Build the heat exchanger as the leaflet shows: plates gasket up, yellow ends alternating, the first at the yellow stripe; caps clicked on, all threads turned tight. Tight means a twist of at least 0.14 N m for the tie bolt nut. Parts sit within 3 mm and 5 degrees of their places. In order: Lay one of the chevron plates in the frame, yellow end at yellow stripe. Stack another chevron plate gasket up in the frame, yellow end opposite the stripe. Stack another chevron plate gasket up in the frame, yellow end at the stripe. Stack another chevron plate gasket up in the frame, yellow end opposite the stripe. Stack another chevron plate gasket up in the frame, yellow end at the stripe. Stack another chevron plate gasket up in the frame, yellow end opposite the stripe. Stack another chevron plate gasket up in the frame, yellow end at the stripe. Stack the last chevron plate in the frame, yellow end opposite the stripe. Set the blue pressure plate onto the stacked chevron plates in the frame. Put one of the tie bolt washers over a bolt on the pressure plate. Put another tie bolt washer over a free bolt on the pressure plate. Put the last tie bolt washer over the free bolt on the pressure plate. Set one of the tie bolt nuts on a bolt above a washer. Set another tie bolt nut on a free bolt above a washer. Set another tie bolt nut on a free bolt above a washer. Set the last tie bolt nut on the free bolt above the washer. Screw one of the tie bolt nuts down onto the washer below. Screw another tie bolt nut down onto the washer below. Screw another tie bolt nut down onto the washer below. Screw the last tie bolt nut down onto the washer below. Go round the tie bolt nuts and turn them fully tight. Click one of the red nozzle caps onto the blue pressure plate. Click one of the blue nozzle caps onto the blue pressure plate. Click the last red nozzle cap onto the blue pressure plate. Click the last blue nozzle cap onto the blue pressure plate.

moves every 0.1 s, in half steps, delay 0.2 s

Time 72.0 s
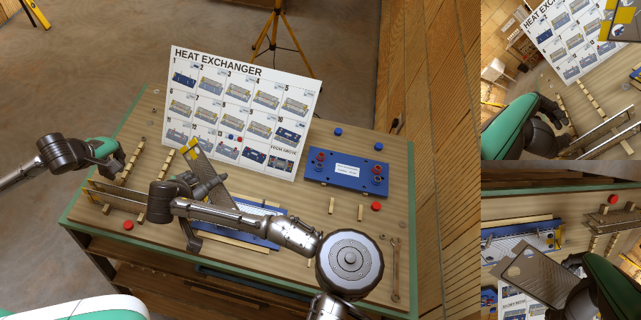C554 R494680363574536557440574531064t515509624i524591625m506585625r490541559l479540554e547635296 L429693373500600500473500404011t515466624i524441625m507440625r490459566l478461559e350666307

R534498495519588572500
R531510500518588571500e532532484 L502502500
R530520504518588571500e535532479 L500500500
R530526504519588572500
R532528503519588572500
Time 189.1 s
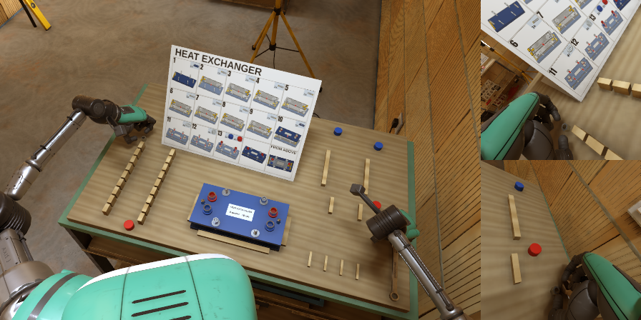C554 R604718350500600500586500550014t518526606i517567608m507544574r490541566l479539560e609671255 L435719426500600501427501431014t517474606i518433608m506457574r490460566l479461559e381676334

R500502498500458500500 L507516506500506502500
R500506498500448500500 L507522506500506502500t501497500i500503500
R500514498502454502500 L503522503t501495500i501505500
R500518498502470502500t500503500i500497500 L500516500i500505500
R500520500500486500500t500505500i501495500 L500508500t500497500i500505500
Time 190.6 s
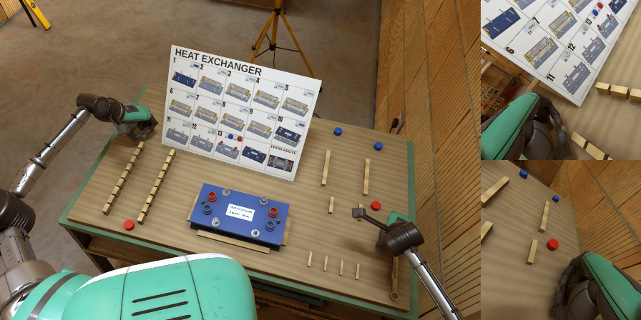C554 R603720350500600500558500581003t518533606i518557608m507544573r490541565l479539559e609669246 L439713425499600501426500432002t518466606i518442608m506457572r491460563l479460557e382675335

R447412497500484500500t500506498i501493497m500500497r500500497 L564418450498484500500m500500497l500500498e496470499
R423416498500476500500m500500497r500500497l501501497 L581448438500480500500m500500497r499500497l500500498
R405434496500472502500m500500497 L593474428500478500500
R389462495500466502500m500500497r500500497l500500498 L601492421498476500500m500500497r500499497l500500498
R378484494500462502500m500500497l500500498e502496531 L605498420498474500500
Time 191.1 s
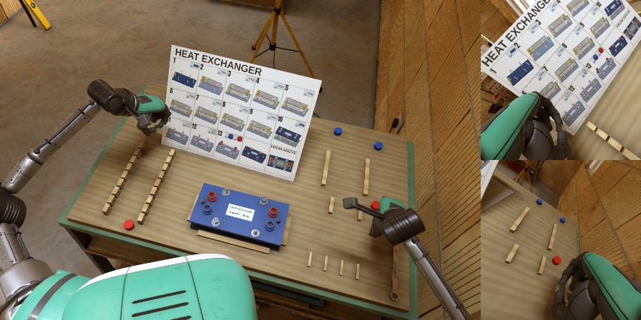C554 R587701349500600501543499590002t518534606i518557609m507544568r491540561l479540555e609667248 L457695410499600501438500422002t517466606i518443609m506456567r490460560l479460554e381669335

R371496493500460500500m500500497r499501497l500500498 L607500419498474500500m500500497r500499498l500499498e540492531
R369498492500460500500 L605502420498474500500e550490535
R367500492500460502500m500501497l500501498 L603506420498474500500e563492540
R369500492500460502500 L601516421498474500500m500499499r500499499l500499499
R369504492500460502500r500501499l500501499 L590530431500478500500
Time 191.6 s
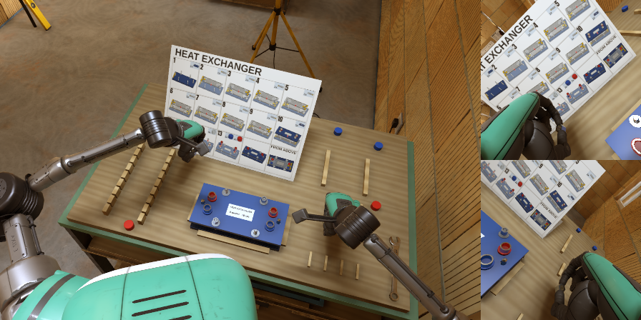C554 R557699347501600501513499599002t518534606i518557609m507544565r490541558l479540553e609667257 L481695391499600500456500410002t517466606i518443609m506456564r490459557l479459552e389668341

R373508493500462502500 L576538443500482500500
R383516493500466502500 L552536460498486500500r499498499
R399520495500470502500r500501499l500501500 L530522476500492500500
R439514497502482502500 L513512488
hold
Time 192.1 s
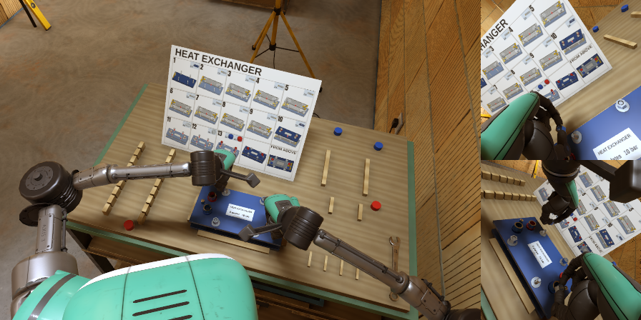C554 R522702346500600500477500597002t518534606i518557609m507545563r490542556l478541551e602671282 L500703375499600500472500404002t517466606i518443609m506456563r490457556l478459551e408670349

R500500498
R502498498500500500500
hold
hold
hold
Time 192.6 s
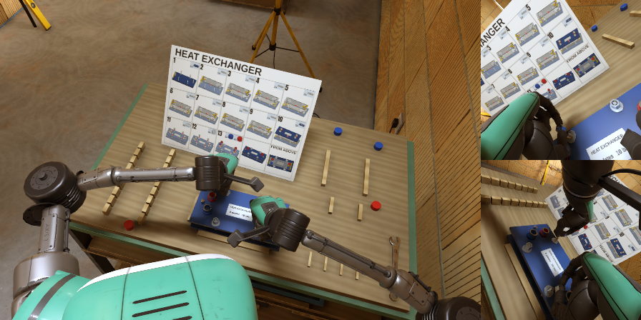C554 R519702346499600500474499596002t518534606i518557609m507545563r490543556l478542551e601671284 L501704374499600500472500404002t517466606i518443609m506455563r490457556l478458551e409671350

hold
R500504500502500500500 L498504498502500498500
R500510502504500501500 L497510497504500499500
R498518502506500501500 L495516495508500500500
R498522502506500501500 L495520495508500500500
R498520500 L497520495506500499500
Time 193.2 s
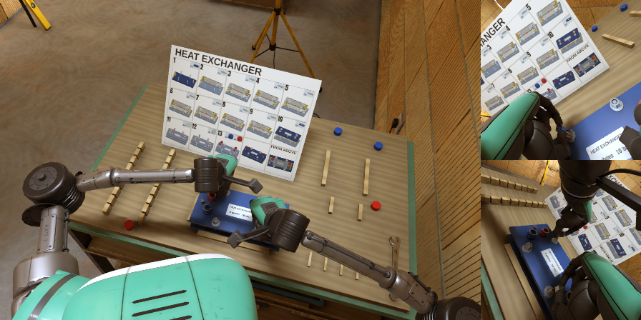C554 R519704346499600502474498596002t518534606i518557609m507545563r490543556l478542551e601672283 L501705374500600502472501404002t517466606i518443609m506455563r490457556l478458551e408671349

R500514500502500500500 L498514500e494500499
R500508500 L498508500
R500504500 L500504500
R500502500 L500502500
hold
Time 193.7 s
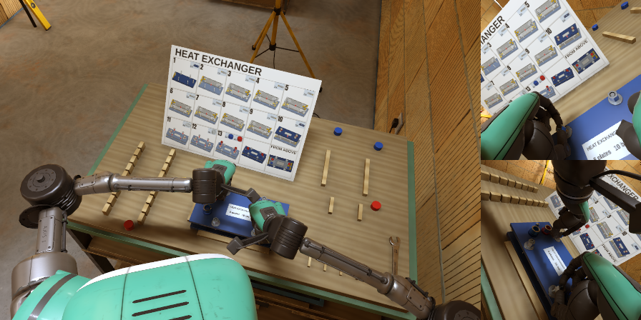C554 R519708346499600505474495596002t518534606i518557609m507545563r490543556l478542551e602674282 L500709374500600506472506404002t517466606i518443609m506455563r490457556l478458551e406672349

hold
hold
R500502500 L500502500
R500506500t500504498i501494497 L500506500t501496498i501506497
R500508500t500501499i500498499 L500508500t500499499i500502499
R500506500t500499500i500501500 L500506500t500501500i500499500
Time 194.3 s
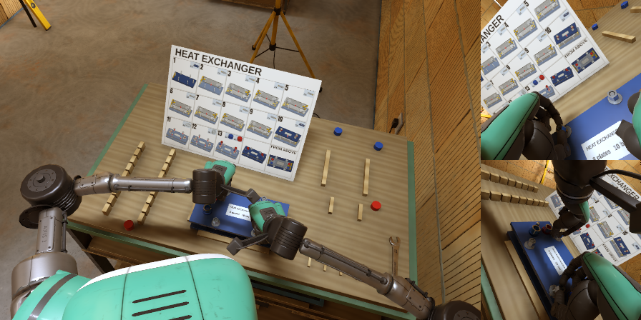C554 R519709347499600505474495596003t518534606i518557609m507545563r490543556l478542551e602674282 L500710374500600506472506404002t517466606i518443609m506455563r490457556l478458551e406672349

Rt500498500 Lt500502500
R500498500t500497501i500502500 L500498500t500502500i500498500
R500490500t500497501i500503500 L500490500t500503500i500497500
R500480500500498500500t500498500 L500478500500502500500
R502474500500484500500t500497499i499506499m500499504r500500503l501498502 L500466500500516500500t499504500i499494499m500501504r500501502l500501502
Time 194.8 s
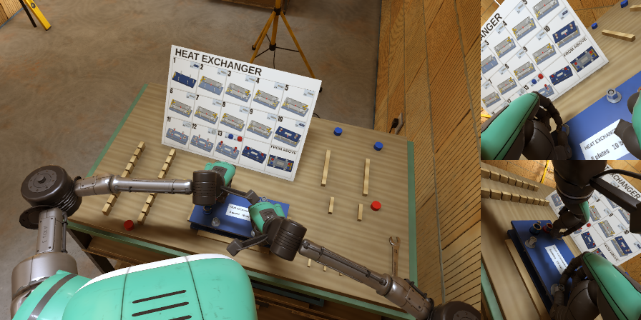C554 R519709347499600505474495596007t518530607i518560609m507545563r490543556l478542551e602675282 L500710374500600506472506404006t518469607i518440609m506455563r490457556l478458551e406673349

R505474503498468500500t500499499m500499506r500499504l500499503 L502462500500534500500t500502500m500501507r500502506l501503503
R507486508497446497500m500500506r500498507l501498506e510488482 L502466500500560500500t500500499m500501507r500501504l501502505
R508500510495430497500i500501500m499500506e507494485 L504472501498584502500t500499500i500499500m500500506r501503504
R509506508496440499500m499500505r500500503l500500503 L504482501498598502500m500500504r500502504
R505504505498458500500m500499504r500500502l500500502 L506488501500604502500m500500503l500500502
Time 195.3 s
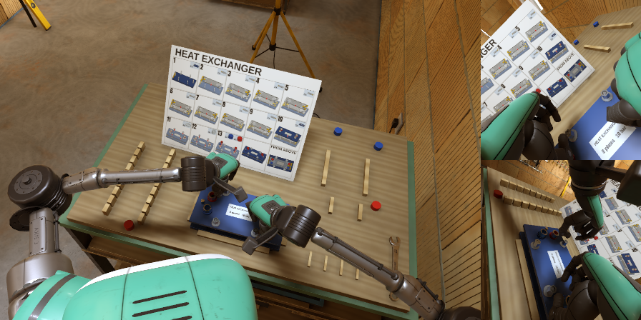C554 R520705347500600503447498585011t518529606i517566608m507544569r490541562l479540556e603672280 L501703374501600506443505418011t517472606i517435608m506457570r490458560l479461555e401671347

R503502503500478500500m500500502r500500502l500500502 L506494501500606500500r500500502
R502500500500492500500i500499500m500500502 L505496503498606500500r500500502l500500502
Rm500500501r500500502 L506500501498606502500
Rr500499501 L506500501500606502500r500499501l501500502
R500500500 L506506499500606502500r500499501e582504528
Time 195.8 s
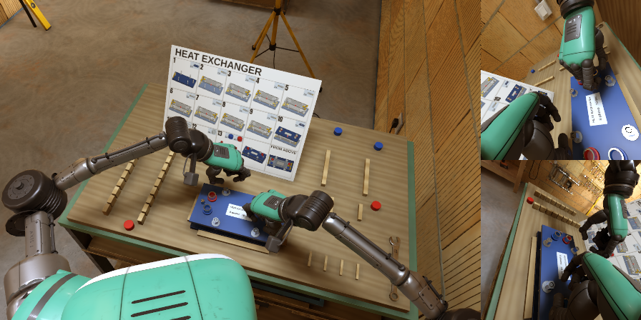C554 R521706348500600501427499568011t518529606i518565608m506543574r490541565l478539559e603673279 L502700374502600502400502507011t517471607i518434608m506457574r490461565l478461558e401674347

L508512500500606502500
L508518500500604502500
L506522499500596502500
L504522499500576502500
L502516500502554502500e559486502
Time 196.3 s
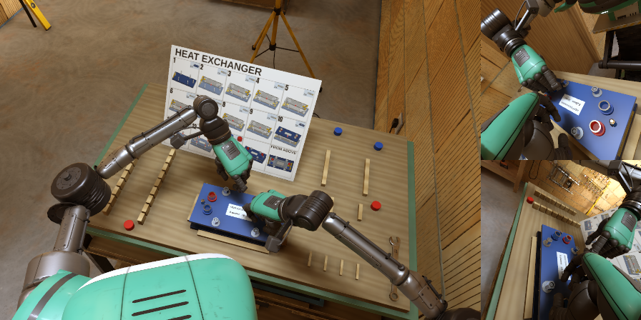C554 R521706348500600501427499568011t518529606i518565608m506543574r490540566l478539559e603673279 L504703374502600500440501580011t517471607i518434608m506457574r490460566l479461560e420674352

L500508500502528502500
L500502500
hold
hold
R500510500 L496512499502500500500
R500520498 L494522499504500501500
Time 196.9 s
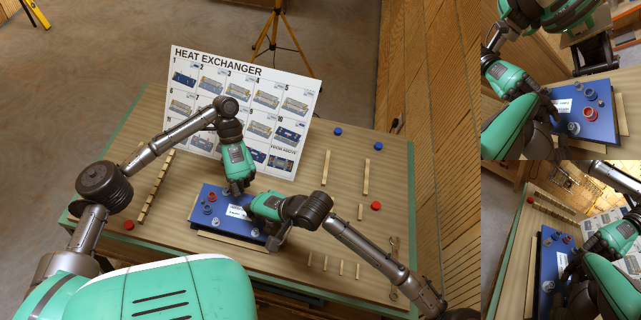C554 R521706348500600501427499568011t518529606i518565608m506543574r490540566l478539559e603673279 L504706374500600499469501595011t517471607i518434608m506457574r490460566l479461560e433673352

R500524498 L494524499
R500518502 L498518502
R492510509 L496512507
R481504512 L491504512
R471500494 L473500502
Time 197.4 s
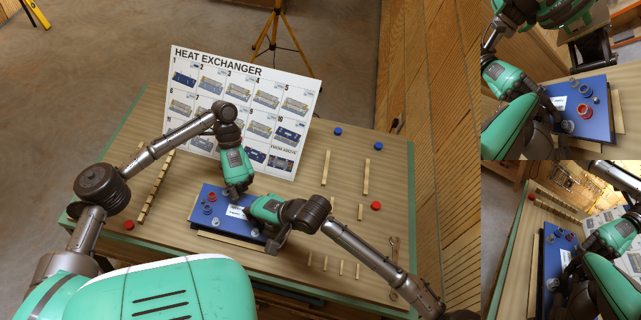C554 R521710349500600501427499568010t518529606i518565608m506543574r490540566l478539559e603675279 L503711374500600501469499595011t517471607i518434608m506457574r490460566l479461560e432675352

R467498471 L460498487
R487498456 L472498467
R514498462t502502499 L498498461i500503499m500500501
R536498495 L529500478i500501500
R539500527e504492491 L548500506
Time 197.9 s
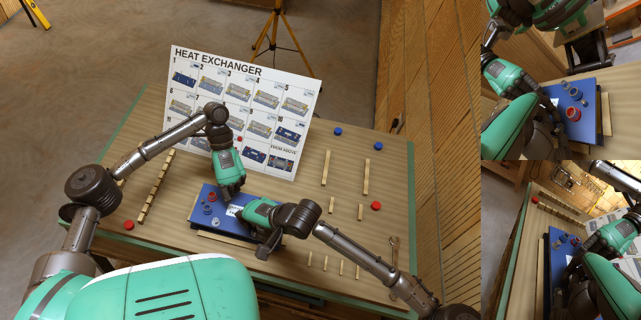C554 R516710345499600501427499568011t517528607i518565608m506543574r490540566l478539559e602675280 L498711373500600501469499595011t517471607i517434608m506457574r490460566l479461560e425676352

R517502545 L532500533
R488502538 L508502541e526482502
R464500505 L473500521t497498499
R461496471 L453496492t499499500
R485496456 L466498466
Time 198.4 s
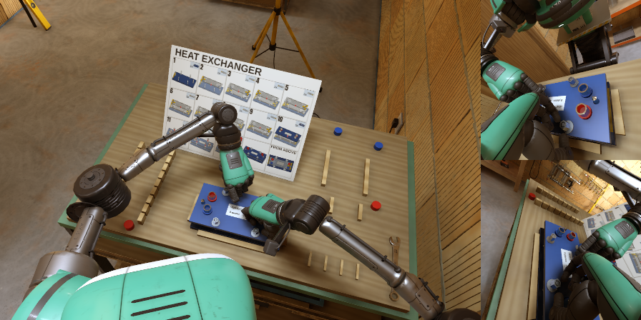C554 R519711350499600500427499568010t518529606i518565608m506543574r490540566l478539559e602675281 L503712376500600500469499595011t517472607i517435608m506457574r490460566l479461560e431675352

R514498462 L499498459t501500500i501502499
R538500496 L533500478i500501499
R539502527 L549500508
R517502545 L530500533
R486502538 L505502542t494500499
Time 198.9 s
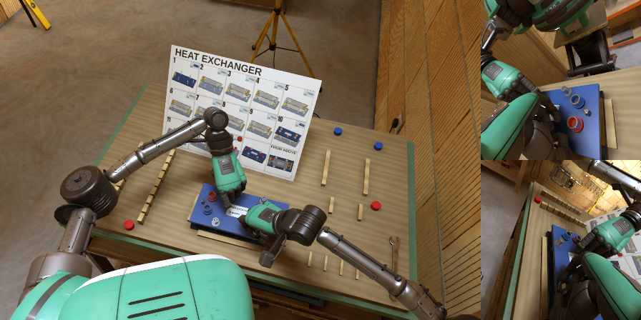C554 R519710344499600501426499567011t517529606i518568609m506543574r490540566l478539559e604674276 L500711370500600501469499595011t522472607i518435608m506457574r490460566l479461560e428676352

R466500505 L477502522t493499499
R465498472 L457498493
R487496456 L468496467t499500500e451506498
R512498462 L497498458e476502499
R536500495 L531500480
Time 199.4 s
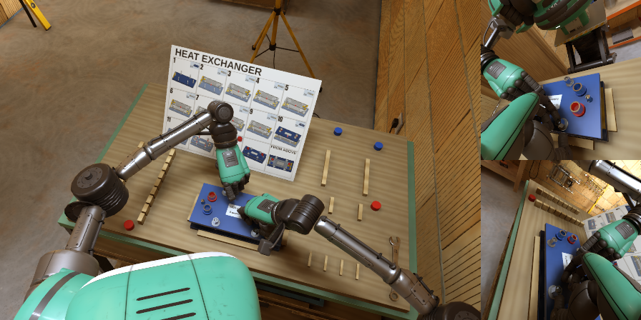C554 R517711346499600501427499568012t516528607i518565608m506543574r490540566l478539559e603675280 L498711374500600501469499595011t517471606i517434608m506457574r490460566l479461560e425676352

R539500527 L547500508
R517502545 L530500533
R488502538e483498539 L508502541
R466500505 L475500521t496498499
R463498472 L455498492t499499500
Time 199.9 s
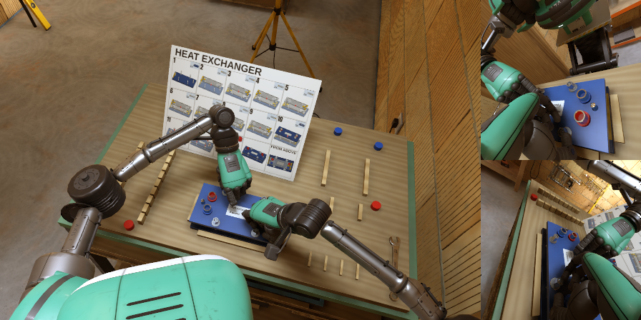C554 R520711349500600501426499568010t517529606i518565608m506543574r490540566l478539559e602675280 L503711374500600501469499595011t519472607i517435608m506457574r490460566l479461560e432675352

R485496456 L468496467
R512498462 L497498458
R538500496 L531500480
R541500527 L547502508e546488504
R517500545 L530500533t499500500
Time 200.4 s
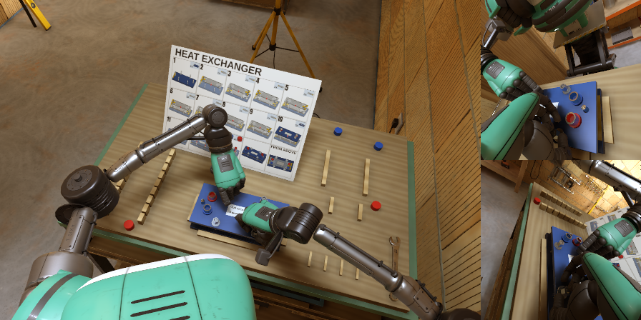C554 R518710343500600501427499568010t517529607i518565608m506543574r490540566l478539559e604674276 L498711369500600501469499595010t517471606i517435608m506457574r490460566l479461560e426677352

R486502538 L508500541
R466502505 L475500521t496498499
R463498472 L455498492t499499499
R485496456 L468498467
R512498462 L497498458t501500500
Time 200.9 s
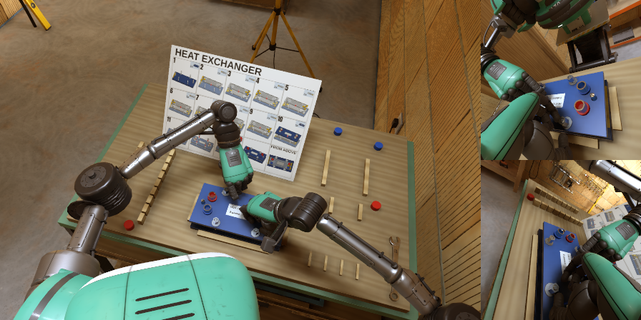C554 R518711349500600501427499568012t515528607i518565608m506543574r490540566l478539559e602675281 L501712375500600501469499595011t517471606i517433608m506457574r490460566l479461560e428676352

R538500496 L531500480
R542502525 L548500506
R525502536 L532500523
R505502526 L515502528
R496500509e493494515 L503500517t495497499
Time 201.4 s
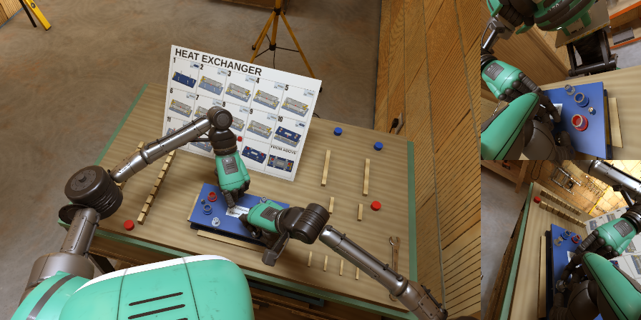C554 R521710346500600501426499568011t517529606i517567609m506543574r490540566l478539559e604675277 L502711371500600501468499595013t524474607i517435608m506457574r490460566l479461560e430676352

hold
Lt499500500
R496498499 Lt501500500
hold
hold
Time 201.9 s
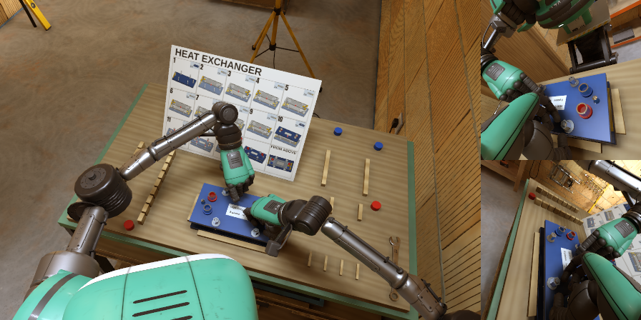C554 R521710348500600501427499568010t517529606i518565608m506543574r490540566l478539559e603674278 L503711374500600501469499595010t517471606i517435608m506457574r490460566l479461560e432675352

L500500500
R500498500
hold
L500500500
hold
